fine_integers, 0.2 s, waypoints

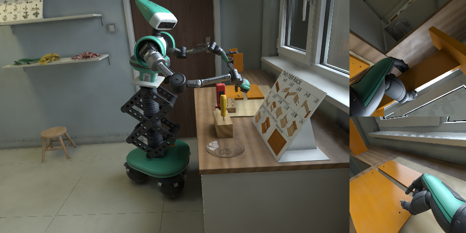R 620 -140 809, -26 61 -75, 91 42 2, 10, tips 15 29 124, 15 64 126, 6 43 73, -9 40 65, -21 38 59. L 635 338 944, 99 15 1, -1 -1 100, 54, tips 16 -12 124, 24 -81 125, 6 -81 125, -10 -43 56, -22 -42 51. Base. Camera 501 -1820 1291, -18 92 -36, 98 16 -9
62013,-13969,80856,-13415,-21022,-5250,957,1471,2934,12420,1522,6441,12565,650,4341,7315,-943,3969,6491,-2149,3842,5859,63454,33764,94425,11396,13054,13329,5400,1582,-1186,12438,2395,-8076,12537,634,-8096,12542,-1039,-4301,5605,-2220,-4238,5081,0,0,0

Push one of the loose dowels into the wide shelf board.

62031,-13911,80545,-12676,-20077,-5612,1045,1477,2870,12422,1519,6556,12578,646,4346,7432,-943,3981,6598,-2142,3931,5916,63429,33743,94520,11400,13049,13334,3903,1702,-4071,11925,2257,-6314,12247,580,-6438,12088,-1072,-4247,5587,-2169,-4195,5111,8,-1,-4
